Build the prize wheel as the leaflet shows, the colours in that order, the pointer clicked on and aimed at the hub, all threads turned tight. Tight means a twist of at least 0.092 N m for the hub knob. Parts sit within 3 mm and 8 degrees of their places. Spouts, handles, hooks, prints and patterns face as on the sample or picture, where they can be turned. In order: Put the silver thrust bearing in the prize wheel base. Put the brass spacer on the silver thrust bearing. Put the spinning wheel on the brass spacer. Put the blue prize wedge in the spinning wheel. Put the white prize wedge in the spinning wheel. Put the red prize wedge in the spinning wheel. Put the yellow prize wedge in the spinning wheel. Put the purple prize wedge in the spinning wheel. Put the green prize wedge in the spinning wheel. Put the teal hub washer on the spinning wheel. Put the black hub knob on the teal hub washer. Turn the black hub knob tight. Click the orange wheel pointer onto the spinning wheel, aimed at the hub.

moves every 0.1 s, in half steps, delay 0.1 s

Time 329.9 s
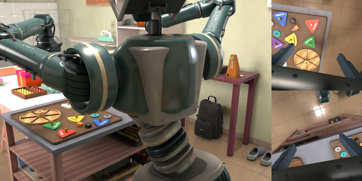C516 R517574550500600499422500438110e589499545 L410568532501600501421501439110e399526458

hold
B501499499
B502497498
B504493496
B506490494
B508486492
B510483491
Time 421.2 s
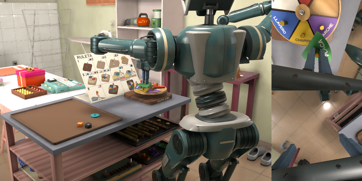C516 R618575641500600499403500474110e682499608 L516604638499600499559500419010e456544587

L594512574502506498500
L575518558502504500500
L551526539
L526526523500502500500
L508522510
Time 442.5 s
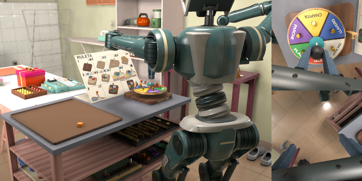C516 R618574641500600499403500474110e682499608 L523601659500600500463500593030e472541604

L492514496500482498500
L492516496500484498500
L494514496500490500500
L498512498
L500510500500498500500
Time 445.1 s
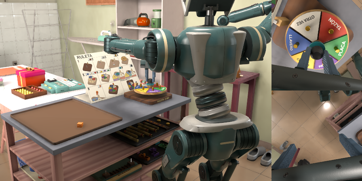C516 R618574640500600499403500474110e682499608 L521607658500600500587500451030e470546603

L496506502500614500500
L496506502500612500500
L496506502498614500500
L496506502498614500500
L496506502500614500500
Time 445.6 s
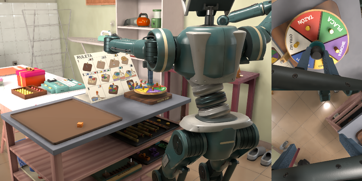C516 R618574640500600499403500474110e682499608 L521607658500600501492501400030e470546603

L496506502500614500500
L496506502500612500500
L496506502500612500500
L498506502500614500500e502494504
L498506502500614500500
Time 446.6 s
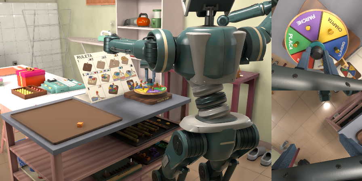C516 R618574640500600500403500474110e682499607 L521607658501600500414501550030e470545603

hold
hold
L498506502500500500510
hold
L500504500
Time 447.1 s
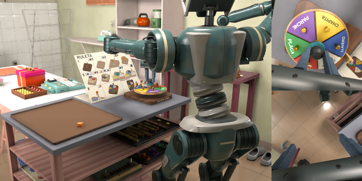C516 R618574641500600499403500474110e682499608 L521608658501600500416501555040e470546603

hold
L500500500500492500500
L498496500500454502500
L500494500500412502500
L500496500500392500500
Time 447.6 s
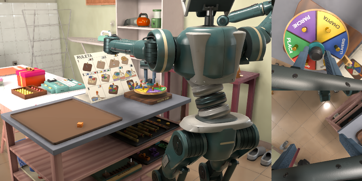C516 R618574641500600499403500474110e682499607 L521608658501600500410500543040e470546603

L500500500500390500500
L498500500500386500500e500492502
L500500500500388500500
L500500500500388500500
L502502500500388500500
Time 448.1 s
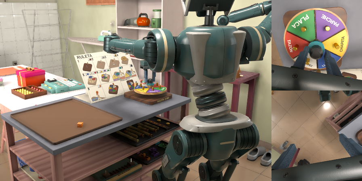C516 R618574641500600499403500474110e682499608 L521607658500600500422500437040e470545603

L500500500500388500500
L500500500500388500500
L500500500500388500500
L500500500500388500500
L500500500500388500500
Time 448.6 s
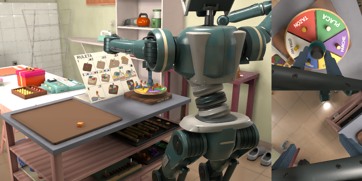C516 R618574641500600499403500474110e682499608 L521607658501600500505500400040e470546603

L500500500500388500500e498492500
L500500500500388500500
L500498500500386502500
L500500500500388502500
L500500500500390500500
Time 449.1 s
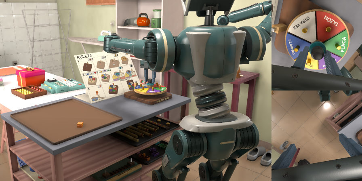C516 R618574641500600499403500474110e682499608 L521607658500600500593500463040e470545603

L500500500500388500500
L500500500500388500500
L500500500500388500500
L500500500500388500500e498496500
L500500500500388500500
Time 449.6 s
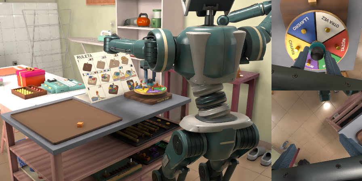C516 R618574641500600499403500474110e682499608 L521607658501600500585499553040e470545603

L500500500500388502500
L500500500500388502500
L500500500500388500500
L500500500500390500500e498496500
L500500500500396500500
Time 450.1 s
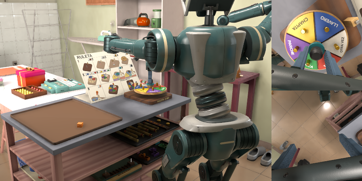C516 R618574641500600499403500474110e682499608 L521607658500600500497500600040e470545603

L502500500500434500500
L500502500
L500500500500496500500
hold
L500500500
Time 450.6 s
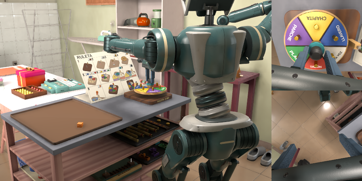C516 R618574641500600499403500474110e682499608 L521607658500600500449500586040e470545603

L500500500500500500460
hold
hold
L498500502
L498500502500508500500
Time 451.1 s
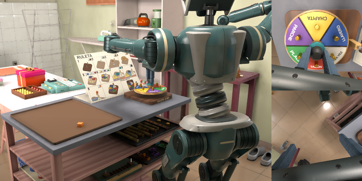C516 R618574640500600499403500474110e682499608 L521607658501600500449500586030e470545603

L498500502500546500500
L498500502500588500500
L498500502500610500500
L498500502500612500500
L498500502500614500500
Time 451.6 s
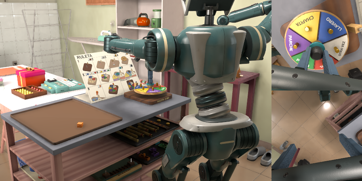C516 R618574641500600499403500474110e682499608 L521607658500600500500500600030e470545603

L498500500500612500500
L498500500500614500500e498496500
L498500500500612500500
L498500500500614500500
L498500500500612500500
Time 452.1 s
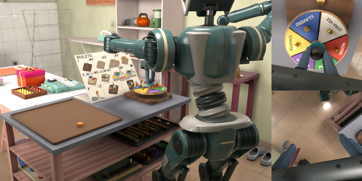C516 R618575641500600499403500474110e682499608 L521607658500600500587500550030e470545603

L498500500500612500500
L498500500500612500500
L496500500500614500500
L496500500500614500500
L496500500500612500500
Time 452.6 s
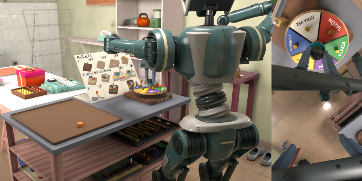C516 R618574641500600499403500474110e682499608 L522607658501600501587500451030e470546603

L496500500500610500500e498492500
L496500500500610500500
L496500500500612500500
L496498500500612500500
L496498502500612500500
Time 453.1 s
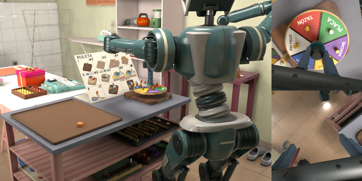C516 R618574641500600499403500474110e682499608 L522607658501600501491501400030e470545603

L496498502500612500500
L496498502500610500500
L496498502500610500500
L496498502500612500500
L496498502500612500500
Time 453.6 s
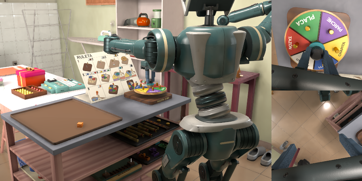C516 R618574641500600499403500474110e682499608 L522607658501600500414501448030e470546603

L496498502500612500500
L496498502500612500500
L498498502500604500500
L498498502500566500500
L498498502500526500500e500490502
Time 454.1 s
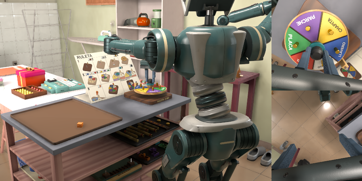C516 R618574641500600499403500474110e682499608 L521608658501600500414501551030e470546603

hold
hold
L498498502502498500510
hold
hold
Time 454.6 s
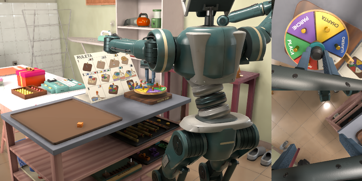C516 R618574641500600499403500474110e682499607 L521607658501600500417500555031e470545603

hold
L500502500498492500500
L500502500498454500500
L500500500500412500500
L502500500500392500500
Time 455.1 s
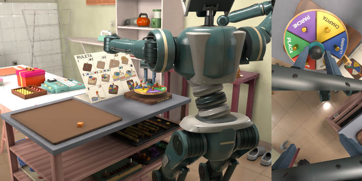C516 R618574641500600499403500474110e682499608 L521607658501600500406501534040e470545603

L500500500500390500500
L500500500500388500500
L500500500500386500500
L500500498500388500500
L500500500500388502500
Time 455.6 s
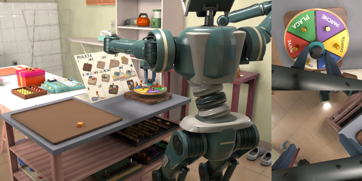C516 R618574641500600499403500474110e682499608 L521607658501600500422501437040e470546603

L500500500500386502500e502494502
L500500500500388500500
L500500500500388500500
L500500500500388500500
L500500500500388500500
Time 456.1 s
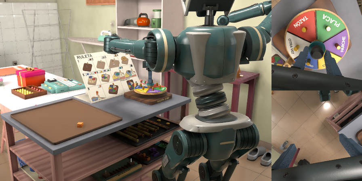C516 R618574641500600499403500474110e682499608 L521608658500600500515500401040e470546603

L500500500500388500500
L500500500500388500500e498492500
L500500500500390500500
L500500500500386500500
L500500500500386502500
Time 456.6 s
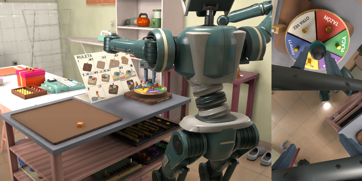C516 R618574641500600499403500474110e682499608 L521607658501600500588499453040e470545603

L500500500500388502500
L500500500500390500500
L500500500500388500500
L500500500500386500500
L500500500500388500500
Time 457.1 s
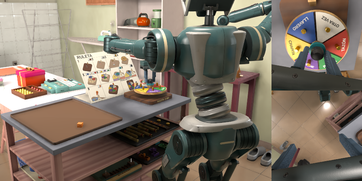C516 R618574641500600499403500474110e682499608 L521607658501600500585499552040e470545603

L500500500500390500500e498494500
L500500500500388502500
L500500500500388502500
L500500500500386500500
L500500500500394500500
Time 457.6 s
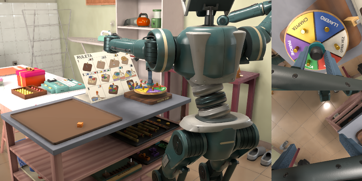C516 R618574641500600499403500474110e682499608 L521607658500600500498500600040e470545603

L500500500500434500500
L500500500500476500500
hold
hold
L500500500500502500460
